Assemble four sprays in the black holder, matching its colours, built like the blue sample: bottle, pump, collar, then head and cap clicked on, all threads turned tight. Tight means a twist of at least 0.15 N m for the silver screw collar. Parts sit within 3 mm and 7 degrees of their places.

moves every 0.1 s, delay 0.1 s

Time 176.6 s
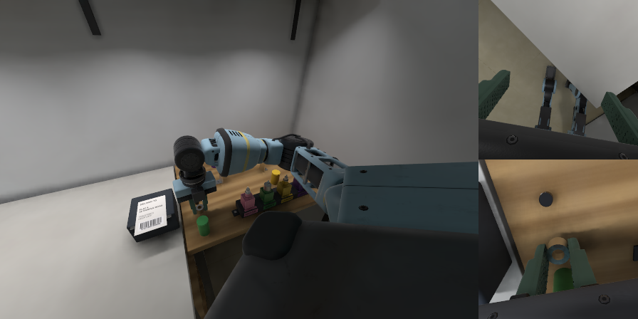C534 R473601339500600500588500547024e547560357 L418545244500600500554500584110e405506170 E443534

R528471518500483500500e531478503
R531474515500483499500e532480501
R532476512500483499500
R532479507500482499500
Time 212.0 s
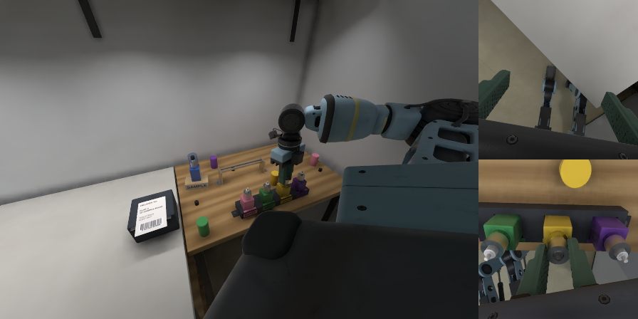C534 R542591357506599492579500561024e610529331 L418546244500600500554500584110e405507170 E443534

hold
R500502501500508500500
R500502501500515500500
R500502500500518500500
R500502500501519500500
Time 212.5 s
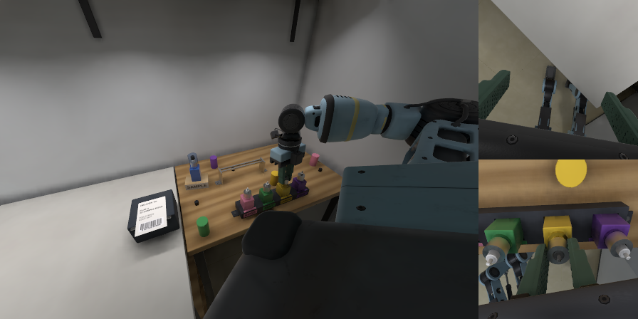C534 R542591357505599491587500550024e610529331 L418546244500600500554500584110e405507170 E443534

R500502500500520500500e502501498
R500502500500519500500
R500502500500519500500
R500502500500518500510
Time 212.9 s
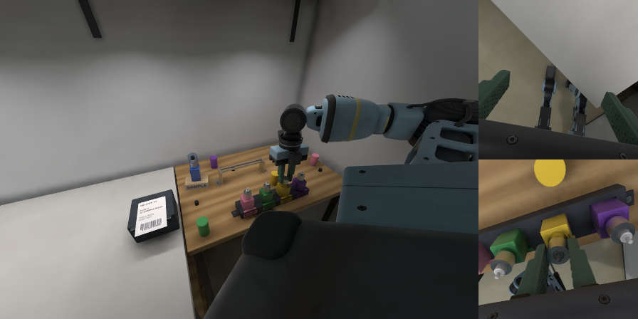C534 R542591357502599490597500524024e611529330 L418547244500600500554500584110e405507170 E443534

R500502500500511500500
R500502500500504500500
hold
hold
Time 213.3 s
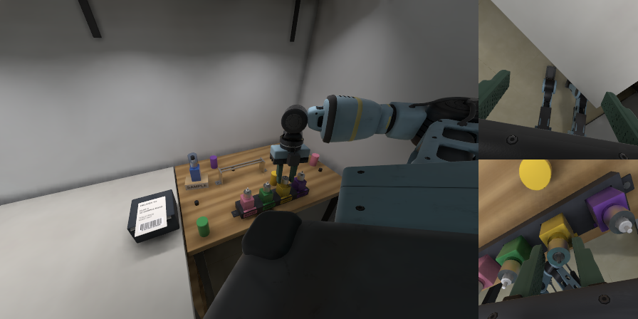C534 R542592357501599490599500510034e611528329 L418547244500600500554500584110e405507170 E443534

R500499500501500500500
R500499500503500500500
R500499500505500501500
R500499500507500501500
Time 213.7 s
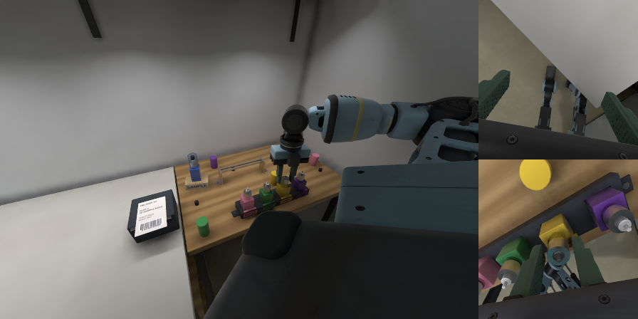C534 R542591357501600494599500510034e612528328 L418547244500600500554500584110e405507170 E443534

R500500500506500501500
R500500500504500500500
hold
hold
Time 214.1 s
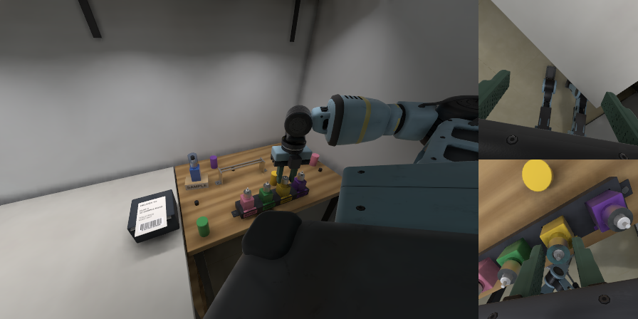C534 R542591357500600500599500510034e613527327 L418547244500600500554500584110e405507170 E443534

hold
R500500500500500500466
hold
hold
hold
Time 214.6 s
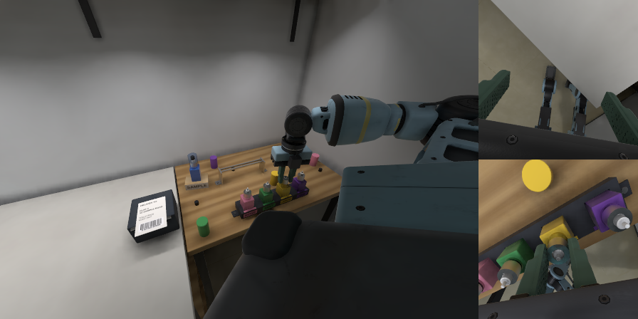C534 R542591357500600500599500510024e613527327 L418547244500600500554500584110e405507170 E443534

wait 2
R500500500500519501500e501502499
R500500500500538501500
R500500500500545500500
R500500500500546500500e499498500
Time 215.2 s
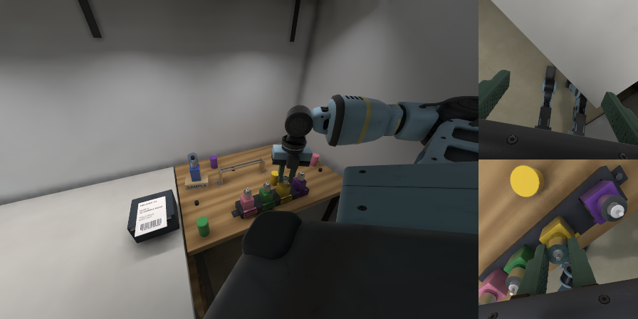C534 R542591357500600500597500474024e613526326 L418547244500600500554500584110e405507170 E443534

R500500500500546500500
R500500501500545501500
R500500501500545501500e499498500
R500500501500546500500
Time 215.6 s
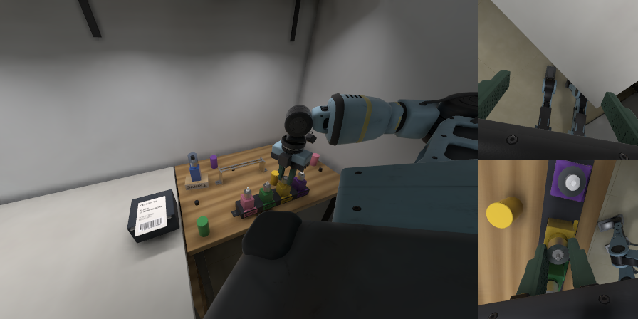C534 R542591357500600500559500419024e612525326 L418546244500600500554500584110e405506170 E443534

R500500500500546500500
R500500500500543500500e501499499
R500500500500527500500
hold
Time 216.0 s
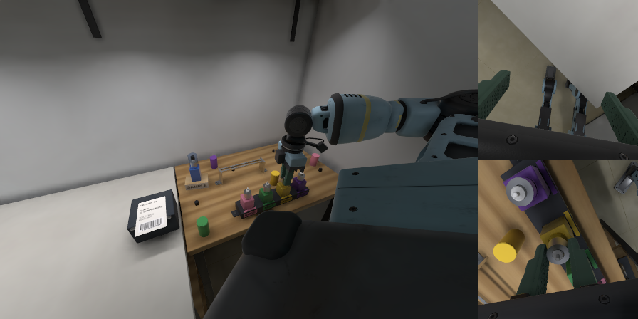C534 R542591357500600500499500400024e612525326 L418546244500600500554500584110e405507170 E443534

hold
R500500500501500500500
hold
hold
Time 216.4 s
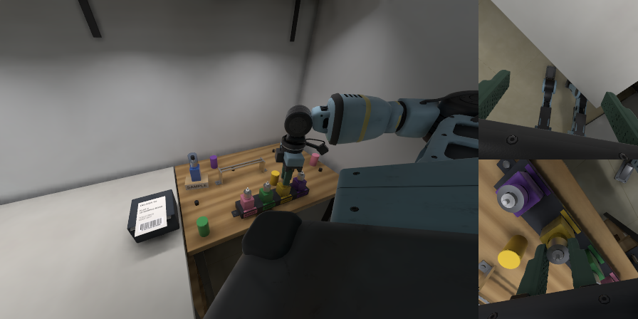C534 R542591357500600500496500400024e612525326 L418546244500600500554500584110e405507170 E443534

R500500501500500500510
hold
hold
hold
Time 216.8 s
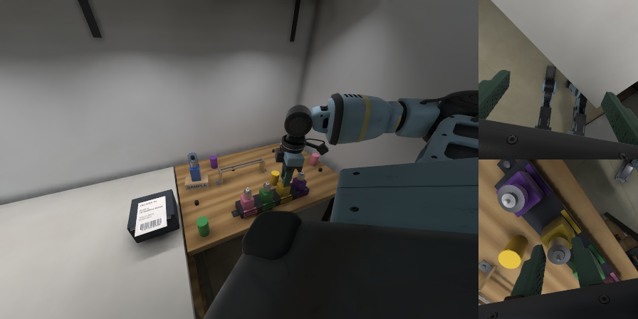C534 R542591357500600500496500400034e612525326 L418546244500600500554500584110e405507170 E443534

R500500499500496500500
R500500500500477500500
R500500500500457500500
R500500500500447500500e502505500
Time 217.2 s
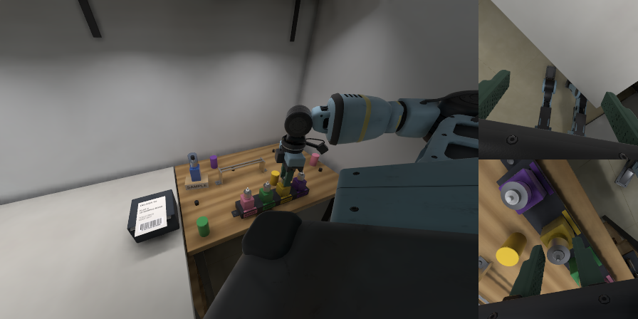C534 R542591357500600500519500402034e612525326 L418546244500600500554500584110e405507170 E443534

R500500500500445500500
R500500500500446500500
R500500500501445500500e502503499
R500500500501445500500
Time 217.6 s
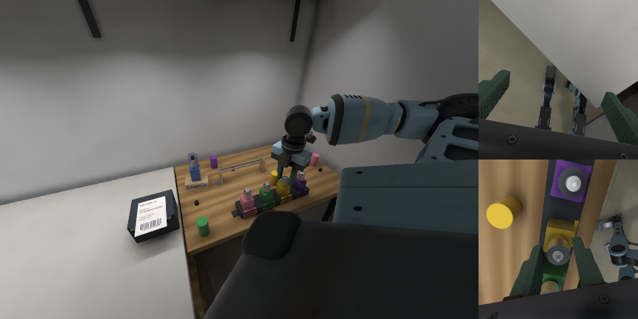C534 R542591357500600500584500446034e613526326 L418546244500600500554500584110e405507170 E443534

R500500500500445500500
R500500500500445499500e501504501
R500500500500446499500
R500500500500445500500
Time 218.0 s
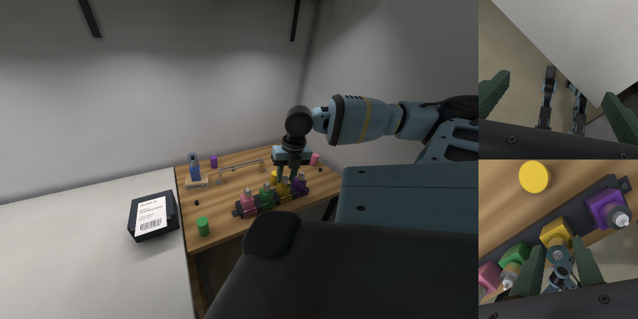C534 R542591357500600500597500525034e613528327 L418546244500600500554500584110e405507170 E443534

R500500500500445500500e501503500
R500500500501445500500
R500500500501445500500
R500500500500445499500e501504501
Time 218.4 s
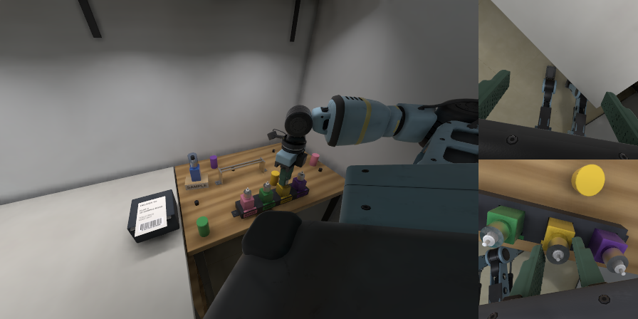C534 R542591357500600500547500588034e613528326 L418546244500600500554500584110e405507170 E443534

R500500500500445499500
R500500500500445500500
R500500500500445500500e501503500
R500500500501445500500
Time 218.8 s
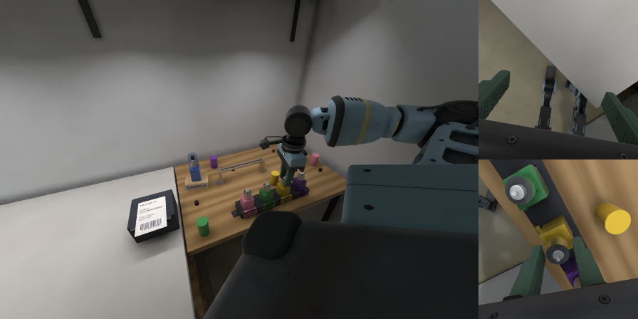C534 R542591357500600500468500595034e613530327 L418546244500600500554500584110e405507170 E443534

R500500500501445500500
R500500500500445499500e500503501
R500500500500445499500
R500500500500445500500
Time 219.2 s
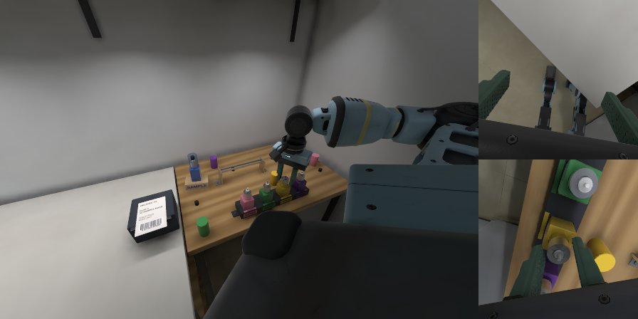C534 R542591357500600500409500541034e613531327 L418547244500600500554500584110e405507170 E443534

R500500500500445500500e501504500
R500500500500445500500
R500500500500445500500
R500500500501445500500e501502499
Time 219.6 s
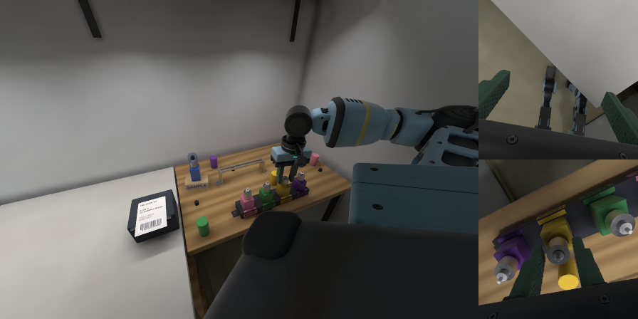C534 R542591357500600500408500460034e613532327 L418546244500600500554500584110e405507170 E443534

R500500500501450500500
R500500500500468500500
hold
R500500500500498500500
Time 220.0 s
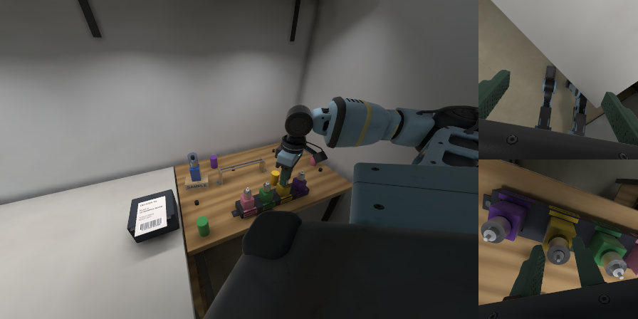C534 R542591357500600500446500416034e613532327 L418546244500600500554500584110e405507170 E443534

R500500500500500500466
hold
hold
hold
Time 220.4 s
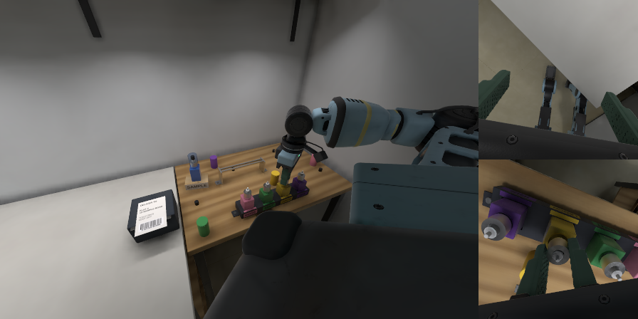C534 R542591357500600500446500416024e613532327 L418546244500600500554500584110e405507170 E443534

R500500500500504500500
R500500500500523500500
R500500500500543500500e500499500
R500500500500553500500
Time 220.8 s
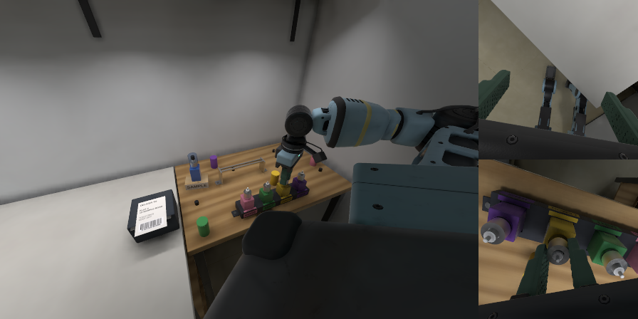C534 R542591357500600500428500431024e613531327 L418546244500600500554500584110e405507170 E443534

R500500501500555500500e501500500
R500500501500555500500
R500500501500555500500
R500500500500555500500e500500500
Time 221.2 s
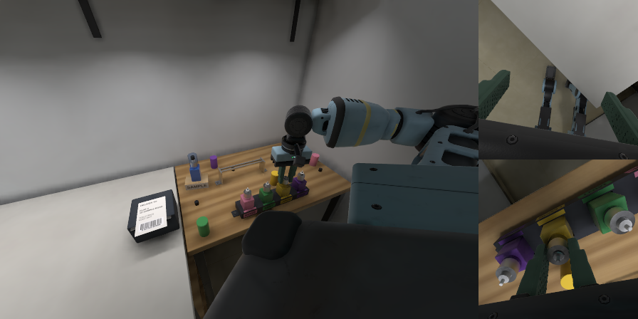C534 R542591357500600500400500505024e613531327 L418546244500600500554500584110e405507170 E443534

R500500500500555501500
R500500500500555500500
R500500500500555500500e500498500
R500500500500555500500
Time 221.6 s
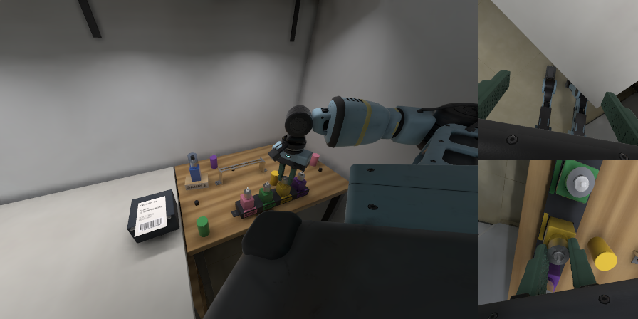C534 R542591357500600500436500576024e613530327 L418546244500600500554500584110e405507170 E443534

R500500501500555500500
R500501501500555500500e500499500
R500500501500555500500
R500500500500555500500
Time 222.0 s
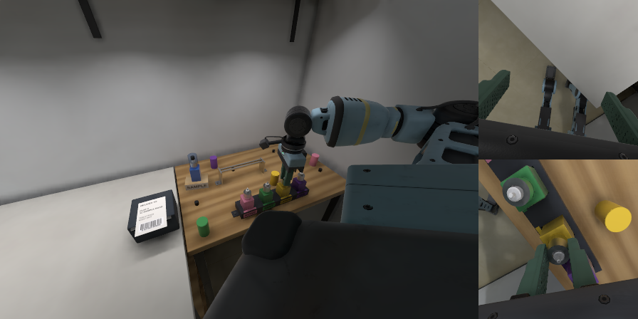C534 R542592357500600499512501599024e613529327 L418547244500600500554500584110e405507170 E443534

R500500500501555500500e500498499
R500500500501555500500
R500500501500555500500
R500500501500554501500e500497499
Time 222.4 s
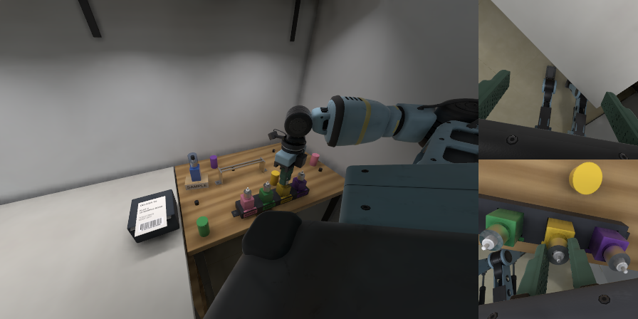C534 R542591357500600500581500558024e613527327 L418546244500600500554500584110e405507170 E443534

R500500500500555501500
R500500500500555500500e500499500
R500500500500555500500
R500500500500555500500
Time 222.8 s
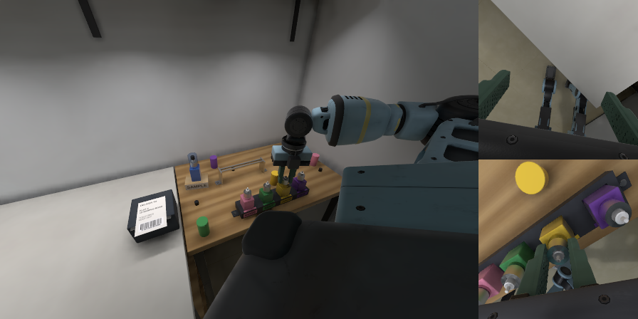C534 R542592357500600500598500480024e613527327 L418546244500600500554500584110e405507170 E443534

R500500500500555500500e501498499
R500500500500555500500
R500500500500555500500
R500500500500555500500e501497499
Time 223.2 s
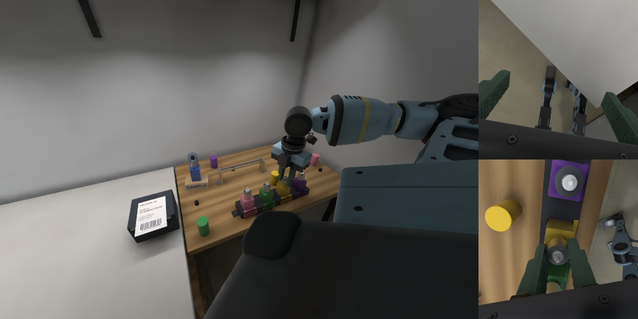C534 R542592357500600500552500414024e612525326 L418546244500600500554500584110e405507170 E443534

R500500500500551500500
R500500501500532500500
R500500501500512500500
hold
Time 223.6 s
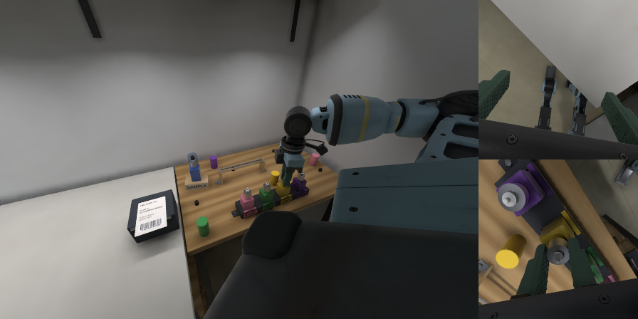C534 R542592357500600499496499400024e612524327 L418546244500600500554500584110e405507170 E443534

hold
R500500500501500500510
hold
hold
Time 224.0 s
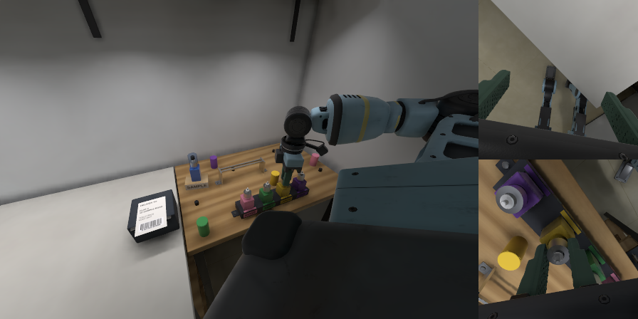C534 R542592357500600500495500400034e612524326 L418546244500600500554500584110e405507170 E443534

hold
R500500500500496500500
R500500500500477500500e501504500
R500500500500456500500
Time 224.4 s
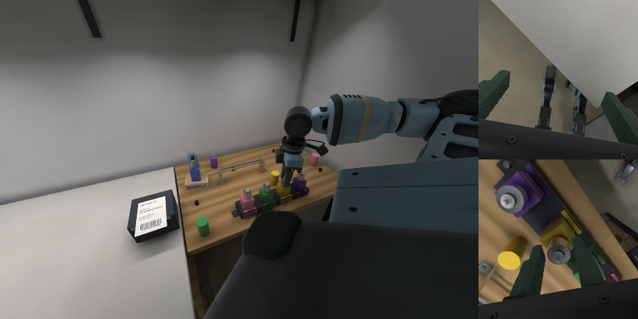C534 R542592357500600500501500400034e612525326 L418546244500600500554500584110e405507170 E443534

R500500500500447500500
R500500500500445500500e502505500
R500500500500445500500
R500500500500445500500
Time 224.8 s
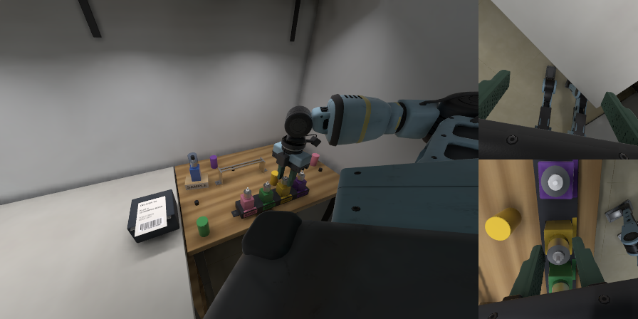C534 R542592357500600500572500430034e613527326 L418546244500600500554500584110e405507170 E443534

R500501500500446500500e501503500
R500500500501445500500
R500500500501445499500
R500500500500445499500e501503501
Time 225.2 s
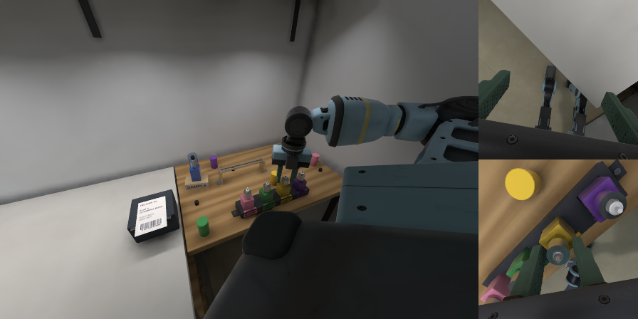C534 R542592357500600500600500505034e613527326 L418546244500600500554500584110e405507170 E443534

R500500500500445500500
R500500500500445500500
R500500500500446499500e501504501
R500500500500445499500
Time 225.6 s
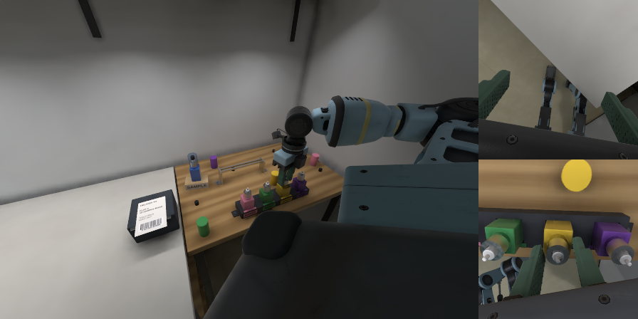C534 R542592357500600500565500576034e613529327 L418546244500600500554500584110e405507170 E443534

R500500500500444500500
R500500500500445500500e501503500
R500500500501446500500
R500500500501445500500
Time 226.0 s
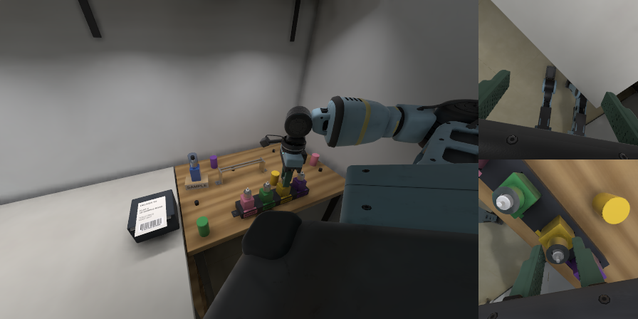C534 R542592357500600500488500599034e613530327 L418546244500600500554500584110e405507170 E443534

R500500500500445499500e500503501
R500500500500445499500
R500500500500445500500
R500500500500445500500e501503500
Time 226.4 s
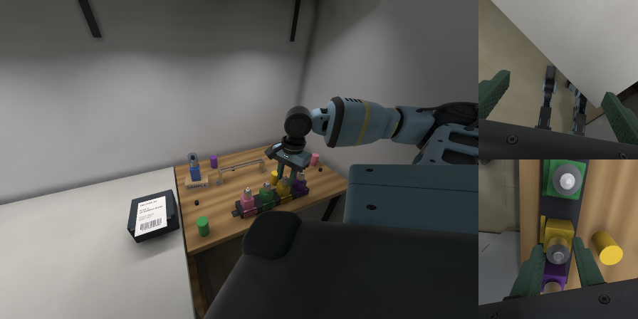C534 R542592357500600500419500559034e613530327 L418546244500600500554500584110e405507170 E443534

R500500500500445500500
R500500500500445500500
R500500500501446500500e501502499
R500500500501446500500
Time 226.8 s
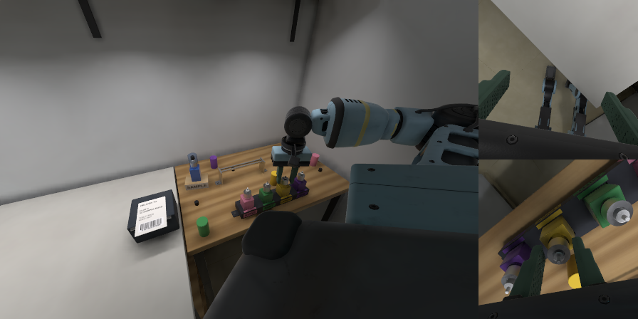C534 R542592357500600500402500480034e613531327 L418547244500600500554500584110e405507170 E443534

R500500500500445500500e501504500
R500500500500449500500
R500500500500467500500
R500500500
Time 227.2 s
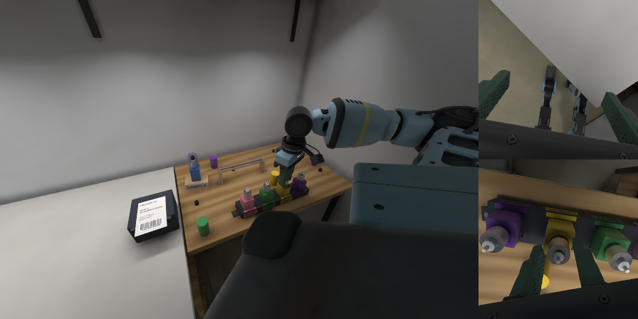C534 R542592357500600500442500418034e613532327 L418546244500600500554500584110e405507170 E443534

hold
R500500500500500500466
hold
hold
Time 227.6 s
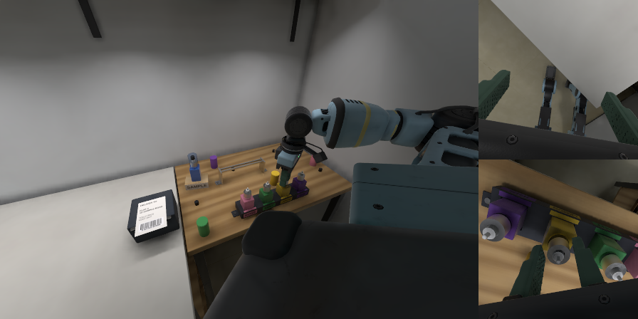C534 R542592357500600500446500416025e613532327 L418546244500600500554500584110e405507170 E443534

hold
R500500500500504500500
R500500500500523500500
R500500500500544500500e500500500
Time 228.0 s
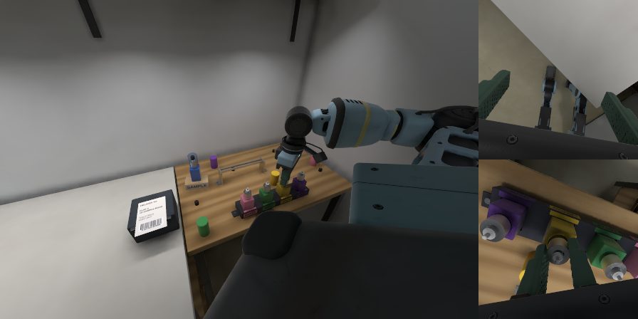C534 R542592357500600500441500419024e613531327 L418546244500600500554500584110e405507170 E443534

R500500500500554500500
R500500500500555500500
R500500500500554500500e500499500
R500500501500555500500
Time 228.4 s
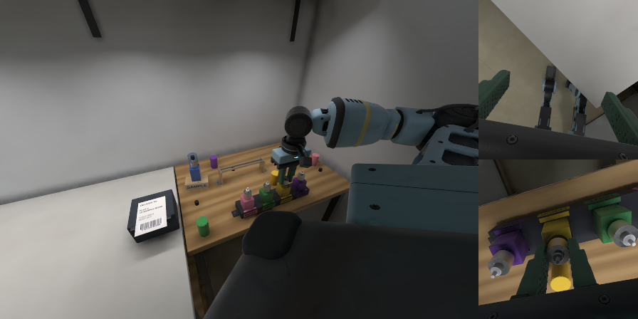C534 R542592357500600500401500485024e613531327 L418546244500600500554500584110e405507170 E443534

R500500501500555500500
R500500500500555500500e500499500
R500501500500555501500
R500501500500555501500e499500500
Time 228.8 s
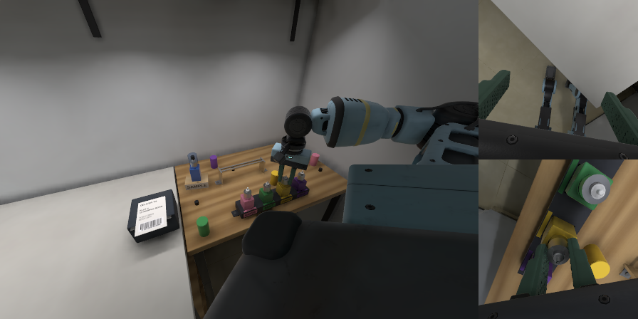C534 R542592357500600500422500562024e613530327 L418546244500600500554500584110e405507170 E443534

R500500500500555500500
R500501501500555500500
R500501501500554500500e500499500
R500500501500555500500
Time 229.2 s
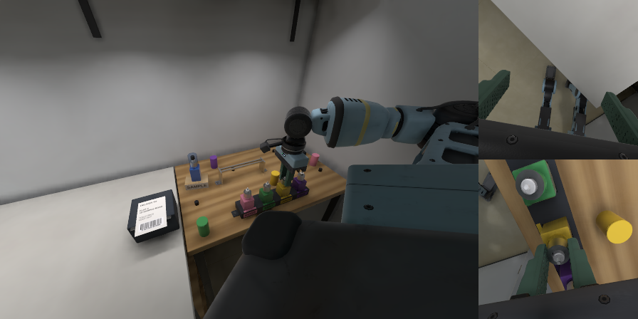C534 R542592357500600500492500600024e613529327 L418546244500600500554500584110e405507170 E443534

R500500501500555500500
R500501500501555501500e501497498
R500500500501555500500
R500500500500555500500e500500500
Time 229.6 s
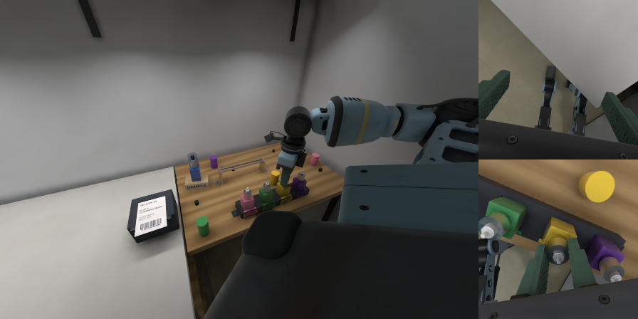C534 R542592357500600500568500573024e613528327 L418546244500600500554500584110e405507170 E443534

R500501500500555501500
R500500500500555501500
R500500500500555500500e500498500
R500500500499554500500
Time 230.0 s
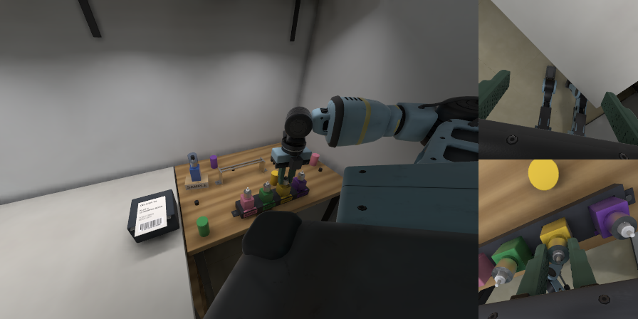C534 R542592357500600500600500500024e613527327 L418546244500600500554500584110e405507170 E443534

R500500500500555501500
R500500500500555501500e500498499
R500500500500555500500
R500501501500555500500
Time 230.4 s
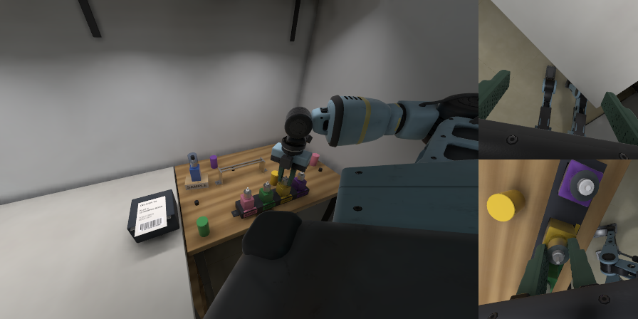C534 R542592357500600500568500427024e612526327 L418546244500600500554500584110e405507170 E443534

R500501501500555501500e500498499
R500500501500551501500
R500500501500532500500
hold
